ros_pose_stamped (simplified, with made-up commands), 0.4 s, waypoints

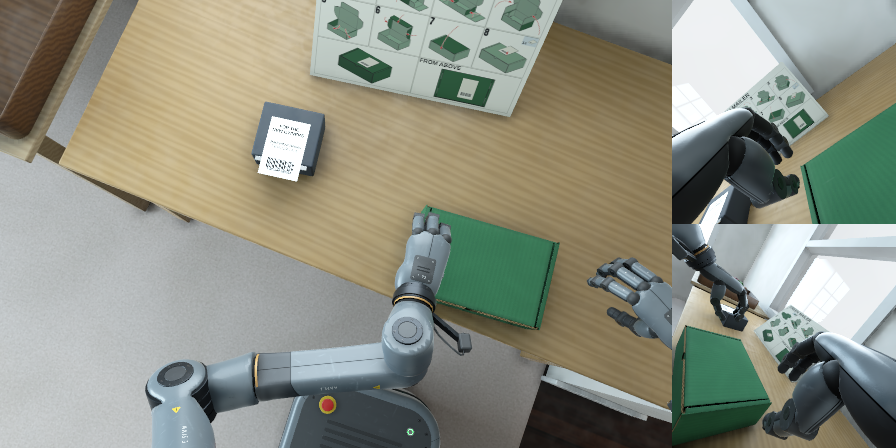R 545 -244 947, 18 40 -90, 58 70 42, 53, tips 17 12 124, 27 81 125, 6 82 124, -16 83 121. L 549 51 911, 39 2 -92, -92 -5 -39, 23, tips 18 -28 123, 25 -67 124, 6 -69 124, -15 -71 121. Base. Camera 381 167 1888, 15 5 -99, 30 -95 0
right_pose: {position: {x: 0.5449, y: -0.2442, z: 0.9466}, orientation: {x: 0.321, y: 0.921, z: 0.221, w: 0.019}}
right_gripper: {position: 0.0534}
right_thumb: {thumb_x: 0.0167, thumb_y: 0.0118, thumb_z: 0.1236}
right_index: {index_x: 0.0267, index_y: 0.0814, index_z: 0.1246}
right_middle: {middle_x: 0.0056, middle_y: 0.0820, middle_z: 0.1242}
right_ring: {ring_x: -0.0158, ring_y: 0.0825, ring_z: 0.1209}
left_pose: {position: {x: 0.5488, y: 0.0512, z: 0.9111}, orientation: {x: -0.710, y: 0.674, z: -0.138, w: 0.147}}
left_gripper: {position: 0.0231}
left_thumb: {thumb_x: 0.0176, thumb_y: -0.0285, thumb_z: 0.1227}
left_index: {index_x: 0.0253, index_y: -0.0670, index_z: 0.1244}
left_middle: {middle_x: 0.0056, middle_y: -0.0693, middle_z: 0.1244}
left_ring: {ring_x: -0.0147, ring_y: -0.0708, ring_z: 0.1214}
base: {forward: 0.0000, left: 0.0000, turn_left: 0.000}

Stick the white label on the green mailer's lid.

right_pose: {position: {x: 0.5449, y: -0.2442, z: 0.9467}, orientation: {x: 0.321, y: 0.921, z: 0.221, w: 0.019}}
right_thumb: {thumb_x: 0.0166, thumb_y: 0.0117, thumb_z: 0.1236}
right_index: {index_x: 0.0265, index_y: 0.0814, index_z: 0.1246}
right_middle: {middle_x: 0.0056, middle_y: 0.0824, middle_z: 0.1243}
right_ring: {ring_x: -0.0159, ring_y: 0.0824, ring_z: 0.1209}
left_pose: {position: {x: 0.5872, y: 0.2099, z: 0.9373}, orientation: {x: -0.692, y: 0.646, z: -0.222, w: 0.235}}
left_gripper: {position: 0.0300}
left_thumb: {thumb_x: 0.0167, thumb_y: -0.0236, thumb_z: 0.1240}
left_index: {index_x: 0.0253, index_y: -0.0698, index_z: 0.1248}
left_middle: {middle_x: 0.0056, middle_y: -0.0694, middle_z: 0.1246}
left_ring: {ring_x: -0.0148, ring_y: -0.0715, ring_z: 0.1213}
